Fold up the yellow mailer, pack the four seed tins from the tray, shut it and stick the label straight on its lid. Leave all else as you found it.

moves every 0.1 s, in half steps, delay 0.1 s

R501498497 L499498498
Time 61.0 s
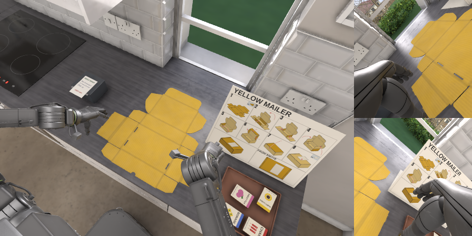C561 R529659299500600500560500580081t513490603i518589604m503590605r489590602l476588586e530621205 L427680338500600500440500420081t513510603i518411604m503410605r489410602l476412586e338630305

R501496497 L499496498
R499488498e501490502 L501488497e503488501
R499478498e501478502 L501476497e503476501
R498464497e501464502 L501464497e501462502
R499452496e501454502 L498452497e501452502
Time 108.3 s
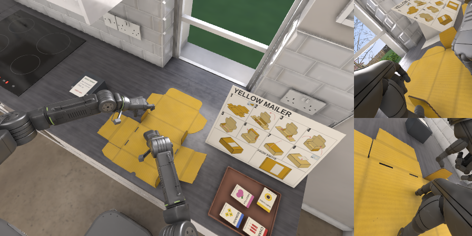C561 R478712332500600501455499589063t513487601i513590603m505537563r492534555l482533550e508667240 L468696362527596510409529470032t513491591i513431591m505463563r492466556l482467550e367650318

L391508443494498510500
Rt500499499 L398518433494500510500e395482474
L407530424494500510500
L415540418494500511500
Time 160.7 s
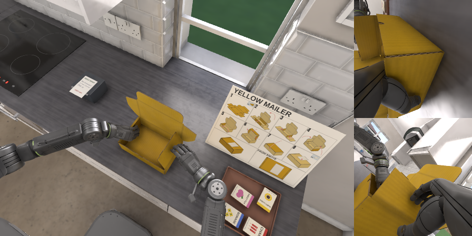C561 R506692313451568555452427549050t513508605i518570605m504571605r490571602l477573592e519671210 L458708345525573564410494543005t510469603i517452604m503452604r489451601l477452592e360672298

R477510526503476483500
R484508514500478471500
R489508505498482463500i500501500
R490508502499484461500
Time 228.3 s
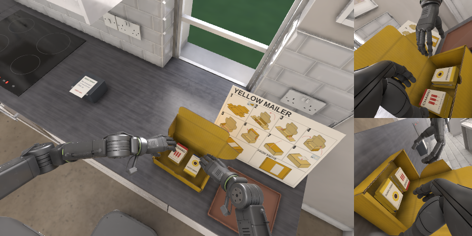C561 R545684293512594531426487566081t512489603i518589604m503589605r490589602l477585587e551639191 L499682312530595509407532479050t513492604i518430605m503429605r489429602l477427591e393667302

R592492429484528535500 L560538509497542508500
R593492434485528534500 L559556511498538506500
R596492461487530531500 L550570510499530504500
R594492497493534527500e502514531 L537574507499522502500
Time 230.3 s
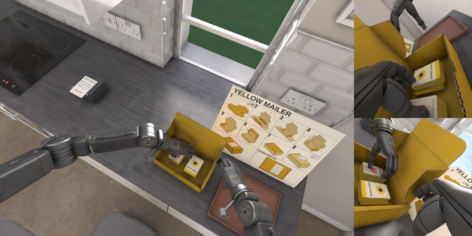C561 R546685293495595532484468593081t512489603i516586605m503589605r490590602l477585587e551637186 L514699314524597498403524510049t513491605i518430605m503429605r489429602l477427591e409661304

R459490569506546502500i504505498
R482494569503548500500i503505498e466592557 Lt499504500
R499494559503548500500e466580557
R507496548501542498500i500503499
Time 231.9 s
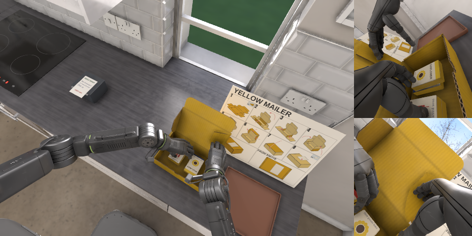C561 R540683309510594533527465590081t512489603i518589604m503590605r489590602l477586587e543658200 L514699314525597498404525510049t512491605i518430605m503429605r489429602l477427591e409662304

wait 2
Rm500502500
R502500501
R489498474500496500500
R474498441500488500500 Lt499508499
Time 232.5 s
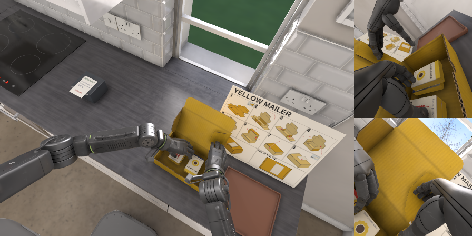C561 R540683308510594534526465590081t512489603i518589604m503591605r489591602l477587586e543658199 L514699314525597498404525510050t513492604i518430605m503429605r489429602l477427591e409662304

R470494409500482500500 Lt499508500
R477492393500478500500r500499500
R481482391504478498500i500500501m500499500r501497501
R482474397510478497500i500501500
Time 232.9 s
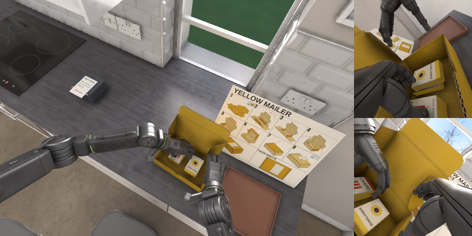C561 R536681292506593536516463592081t512490603i518589604m503592605r489592602l477587586e547645182 L514699314525597498404525510050t512492604i518430605m503429605r489429602l477427591e409662304

R478474422511480498500m501498500e521368431
R480482456507484500500
hold
L496514502500500497500
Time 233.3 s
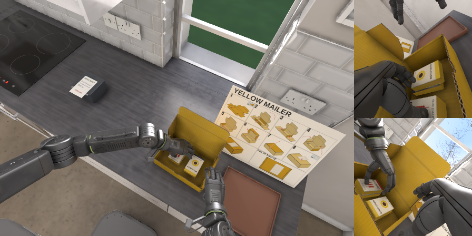C561 R533678282503591541508458591081t512490603i518589604m504590605r490590602l477587586e549629173 L514699314525597498404525510050t512492604i518430605m503429605r489429602l477427591e409661303

hold
hold
R487486511515506496500 L496514499
R475470521529512494500
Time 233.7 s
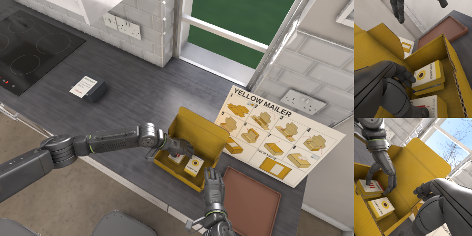C561 R533678282504590543508457590081t512490603i518589604m504590605r490590602l477587586e549630173 L514699314525597498404525510050t513492604i518430605m503429605r489429602l477427591e409661304

R466458529542518491500
R466454532544518490500
R467452538546518492500
R471452546546516492500 Lt499507500
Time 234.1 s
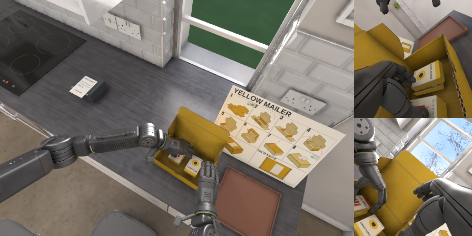C561 R528670288513577563513436576081t512490603i518589604m504590605r490590602l477587586e538652170 L514699314525597498404525510050t513492604i518430605m503429605r489429602l477427591e409661303

R477450555547514490500
R484448565547512490500
R495446581548508488500
R507444595548506488500
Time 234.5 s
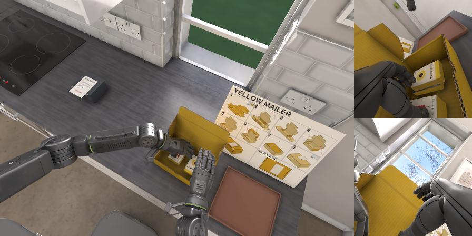C561 R526660299522556580514417554081t512490603i518589604m504590605r490590602l477587586e523672179 L514699314525597498404525510050t513492604i518430605m503429605r489429602l477427591e409661303

R519446609547502487500
R529454616544500488500
R537474614534500491500
R541500602525500493500
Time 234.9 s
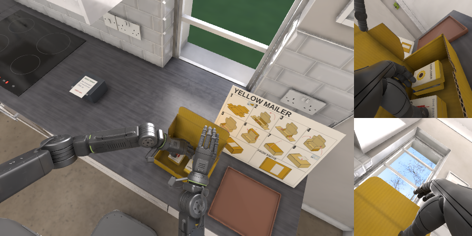C561 R530652318526533591508405532081t512490603i518589604m504590605r490590602l477587586e510684201 L514699314525597498404525510050t513492604i518430605m503429605r489429602l477427591e409661303

R532526571515500496500
R517542535
R500538497 Lt498507500
R486526472
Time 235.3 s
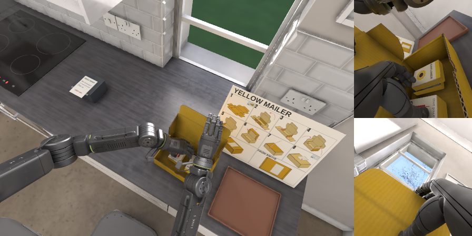C561 R534656327526526593507403525081t513490603i518591603m504590605r490590602l477587586e500687212 L514699314525597498404525510050t513491604i518430605m503429605r489429602l477427591e409662303

R476516458i500498501
R473514453i500495502
R478518459497500500500i500492503
R485524469493500502500i500490504l499497502
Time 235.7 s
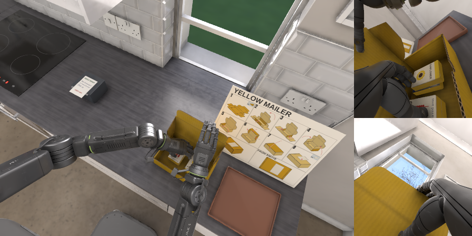C561 R529657319527526593506403525081t513489603i518596601m504590605r490592602l477590584e496688205 L514699314525597498404525510049t512491604i518430605m503429605r489429602l477427591e409662303

R491532478488500506500i500489504r500497501
R496540485481500509500i500487505l499496503
R497552488473500510500i499483506m499498501r500494502l499494504 Lt500509500
R500564490466500512500i499480507m499496501l498493505e576476451
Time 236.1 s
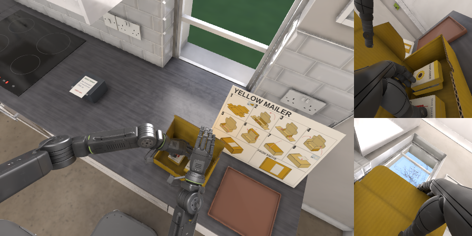C561 R527660315526533591508406532081t513489603i518599600m504593604r490595600l477592583e500687198 L513699313525597498404526510048t511490604i518430605m503429605r489429602l477427591e409662303

R502568491463500513500i499478507m499495501r500492503l498492505e588468455 Lt502510500
R500556490463500513500i499482505m500499500r500498501e592460463 Lt502510500
R496552485464500511500r500501499l501501499e589456471
R496550485464500511500i499490502r500502499l501503498e580454479
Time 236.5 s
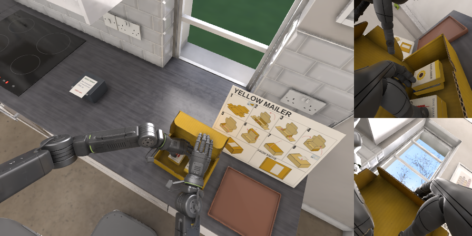C561 R527671313524552582514414550081t513490603i518584606m503589605r490588603l475584588e513682192 L514699314525597498404525510050t513491604i518430605m503429605r489429602l477427591e409662304

R496548485466500509500i499493501r500502499
R498544489468500509500i500495501
R497538490474500508500l500501500 Lt500509500
R498530493478500506500i500497501m500496501
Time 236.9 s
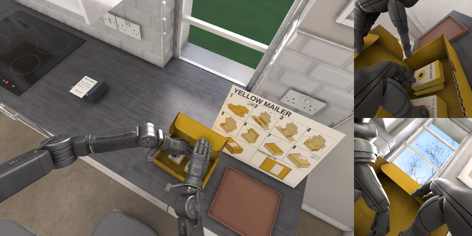C561 R526678310521566572518425564081t513489603i518579607m503594604r490590602l476588586e522676190 L514699314525597498404525510050t513492604i518430605m503429605r489429602l477427591e409662303

Ri500507499m500494502
R496508495i500510498
R483494473497500500500i500509497m500494501
R468480446503500500500m500495501
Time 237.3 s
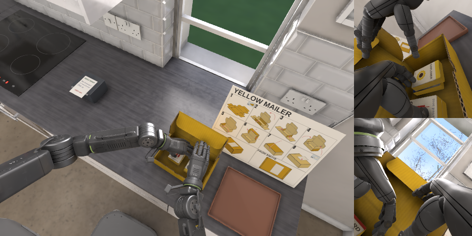C561 R525680309520570568519429568081t513489603i518587605m503589606r490592601l476588586e524674189 L514699314525597498404525510050t513492604i518430605m503429605r489429602l477427591e409661303

R461460429506500499500m500500499
R463442428507500498500m500502500
R478424439506500499500i500501500 Lt499508500
R490418453e534460468
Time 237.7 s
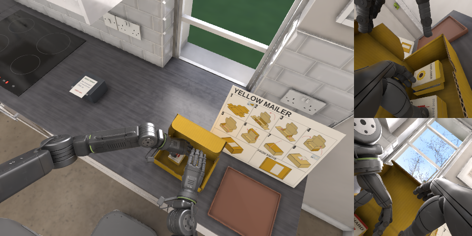C561 R520672297521568570518427565081t512489603i518589604m503589605r490590602l476588586e523672179 L514699314525597498404525510050t513492604i518430605m503429605r489429602l477427591e409662303

R497438473503500500500e532466484
R499466487e520480493
hold
hold
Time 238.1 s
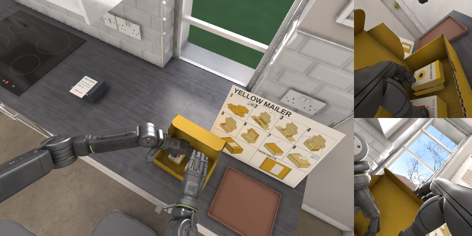C561 R520664293521567571518426565081t512489603i518589604m503589606r490590602l476588586e527668177 L514699314525597498404525510050t513492604i518430605m503429605r489429602l477427591e409661303

R497498500
hold
L494502501
L492482504500500497500
L484456501500496493500
L468432493500488490500t499504499
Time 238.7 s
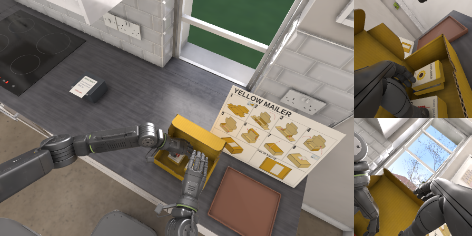C561 R520664294521567571518426565081t512489603i518589604m503589606r490590602l476588586e527668177 L514698314525597498404525510055t513497605i518430605m503429605r489429602l477427591e407661304

L455418484499480487500t500496500
L447416478499476484500t500494500
L454430481499478487500t500494500
L471458489
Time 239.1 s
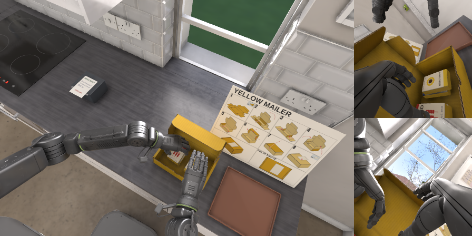C561 R519664294521567571518426565081t512489603i518589604m503589606r490590602l476588586e527668176 L507685312532595501405532499053t512495604i518430605m503429605r489429602l477427591e397664305

L486482495t500498500
hold
hold
hold
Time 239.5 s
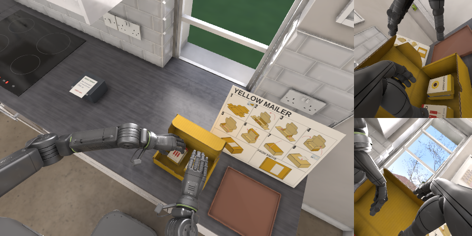C561 R520664294521567571518426565081t512489603i518589604m503589606r490590602l476588586e527668176 L505681312534594502406534495050t512492604i518430605m503429605r489429602l477427591e395664305

hold
R500500497 L501498498 B500501500
R504500498 L504500498 B499503500
R508500499 L508500499 B498504500
R510498500 L511498498 B497506500
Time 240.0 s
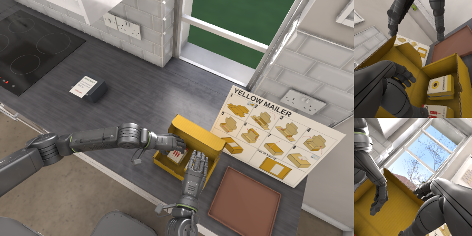C561 R520664294521567571518426565081t512489603i518589604m503589606r490590602l476588586e527667176 L505682311534594502406534495050t512492604i518430605m503429605r489429602l477427591e395664305

R516498499 L516498499 B497508500
R521498498 L521498498 B496510500
R526498499 L524498498 B495511500
R528498499 L528500499 B495512500
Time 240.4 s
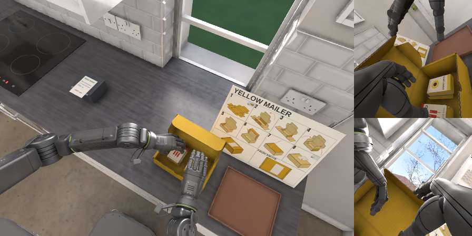C561 R519664294521567571518426565081t512489603i518589604m503589606r490590602l476588586e524665175 L504681312534594502406534495050t512492604i518430605m503429605r489429602l477427591e395663305

R531498495 L531498495 B495512500
R535500496 L534498498 B494513500
R537500497 L537498497 B494514500
R537498497 L537498497 B494515500
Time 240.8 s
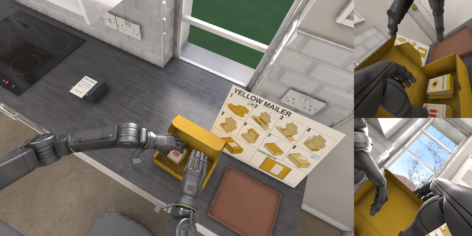C561 R519664294520567571518426565081t512489603i518589604m503589606r490590602l476588586e520662174 L504681312534594502406534495050t512492604i518430605m503429605r489429602l477427591e394662304

R537498497 L537498497 B493515500
R537498497 L537498497 B493515500
R538498496 L537498497 B494515500
R535498496 L537498497 B494514500
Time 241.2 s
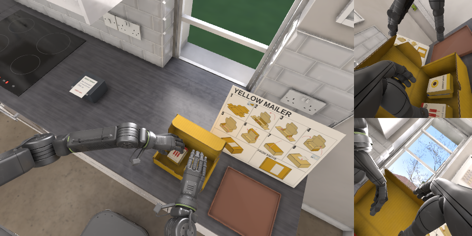C561 R518664294520567571518426565081t512489603i518589604m503589606r490590602l476588586e515659173 L504681312534594502406534495050t512492604i518430605m503429605r489429602l477427591e394660303

R536500499 L534500498 B494513500
R531500498 L531498498 B495512500
R530498497 L528498496 B496511500
R524498498 L526498499 B496510500
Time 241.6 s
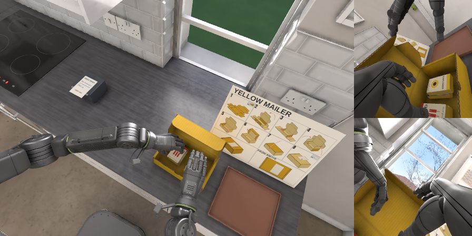C561 R519664294520567571518426565081t512489603i518589604m503589606r490590602l476588586e511656173 L504681312534594502406534495050t512492604i518430605m503429605r489429602l477427591e394658302

R521498498 L521498498 B496508500
R517498497 L517498497 B497507500
R514498498 L512498497 B498505500
L508500499 B499503500
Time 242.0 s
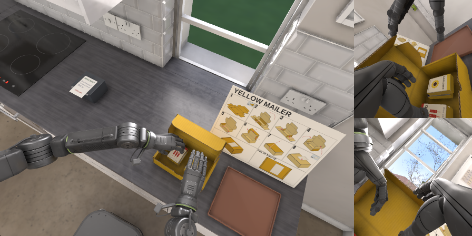C561 R519664294521567571518426565081t512489603i518589604m503589606r490590602l476588586e508655173 L504681312534594502406534495050t512492604i518430605m503429605r489429602l477427591e394657301

R503498500
hold
hold
hold
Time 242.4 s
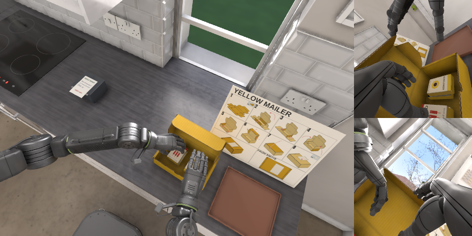C561 R520664294521567571518426565081t512489603i518589604m503589606r490590602l476588586e508655173 L505682312534594502406534495050t512492604i518430605m503429605r489429602l477427591e395657301

hold
E506500
E528497
E559494
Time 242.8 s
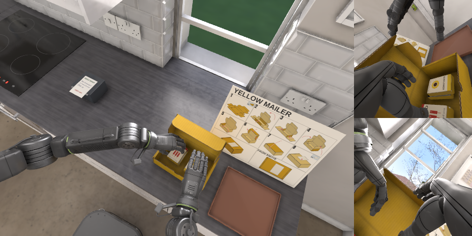C561 R519664294521567571518426565081t512489603i518589604m503589606r490590602l476588586e508655173 L505682312534594502406534495050t512492604i518430605m503429605r489429602l477427591e395657301

E587491
E599489
E589490
E560493
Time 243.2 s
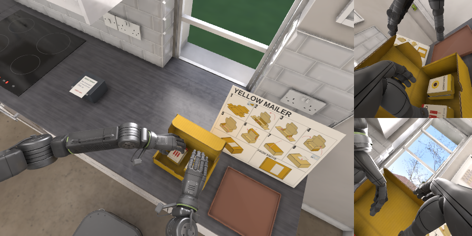C561 R520664294521567571518426565081t512489603i518589604m503589606r490590602l476588586e508655173 L505682312534594502406534495050t512492604i518430605m503429605r489429602l477427591e395657301

hold
hold
hold
hold
